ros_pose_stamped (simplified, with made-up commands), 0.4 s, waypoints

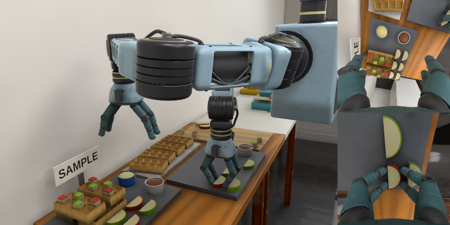R 241 140 882, 0 0 -100, -100 -7 0, 27, tips 19 -21 131, 19 22 131, -19 21 131, -19 -21 131. L 416 328 1061, 0 0 -100, -95 -32 0, 112, tips 19 71 128, 19 -71 128, -19 -71 128, -19 71 128. Base. Camera -127 889 1331, 57 -78 -28, -81 -58 -4
right_pose: {position: {x: 0.2409, y: 0.1404, z: 0.8816}, orientation: {x: -0.733, y: 0.680, z: 0.001, w: 0.001}}
right_gripper: {position: 0.0268}
right_thumb: {thumb_x: 0.0186, thumb_y: -0.0214, thumb_z: 0.1308}
right_index: {index_x: 0.0186, index_y: 0.0215, index_z: 0.1308}
right_middle: {middle_x: -0.0186, middle_y: 0.0211, middle_z: 0.1307}
right_ring: {ring_x: -0.0186, ring_y: -0.0209, ring_z: 0.1308}
left_pose: {position: {x: 0.4165, y: 0.3284, z: 1.0606}, orientation: {x: 0.813, y: -0.582, z: -0.001, w: 0.003}}
left_gripper: {position: 0.1117}
left_thumb: {thumb_x: 0.0186, thumb_y: 0.0711, thumb_z: 0.1282}
left_index: {index_x: 0.0186, index_y: -0.0708, index_z: 0.1285}
left_middle: {middle_x: -0.0186, middle_y: -0.0708, middle_z: 0.1285}
left_ring: {ring_x: -0.0186, ring_y: 0.0706, ring_z: 0.1284}
base: {forward: 0.0000, left: 0.0000, turn_left: 0.000}

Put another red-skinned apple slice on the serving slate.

right_pose: {position: {x: 0.2432, y: 0.1371, z: 0.8952}, orientation: {x: -0.736, y: 0.677, z: 0.001, w: 0.001}}
right_gripper: {position: 0.0280}
right_thumb: {thumb_x: 0.0186, thumb_y: -0.0220, thumb_z: 0.1308}
right_index: {index_x: 0.0186, index_y: 0.0220, index_z: 0.1308}
right_middle: {middle_x: -0.0186, middle_y: 0.0214, middle_z: 0.1307}
right_ring: {ring_x: -0.0186, ring_y: -0.0219, ring_z: 0.1308}
left_pose: {position: {x: 0.4165, y: 0.3285, z: 1.0606}, orientation: {x: 0.813, y: -0.582, z: -0.001, w: 0.002}}
left_thumb: {thumb_x: 0.0186, thumb_y: 0.0712, thumb_z: 0.1277}
left_index: {index_x: 0.0186, index_y: -0.0704, index_z: 0.1282}
left_middle: {middle_x: -0.0186, middle_y: -0.0704, middle_z: 0.1282}
left_ring: {ring_x: -0.0186, ring_y: 0.0710, ring_z: 0.1278}
base: {forward: -0.0002, left: -0.0002, turn_left: 0.000}
